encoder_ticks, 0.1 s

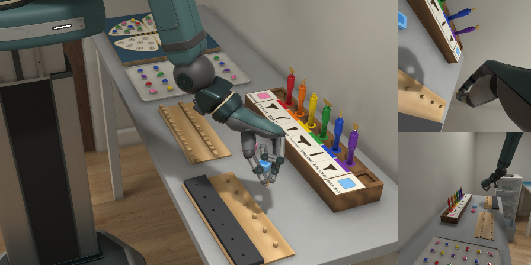R joints -43 57 105 -33 -44, 519 404 110, 54 -7 -84, 24 97 7, 0, tips 15 40 124, 17 54 125, 7 45 63. Torso joints 776. Base. Camera 1246 5 747, -79 28 -55, 34 94 -1
1564,2700,3239,1670,1547,0,15,40,124,17,54,125,7,45,63,776,0,0,2048

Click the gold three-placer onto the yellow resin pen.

1508,2670,3257,1680,1556,0,16,50,120,18,43,121,7,44,63,776,0,0,2048
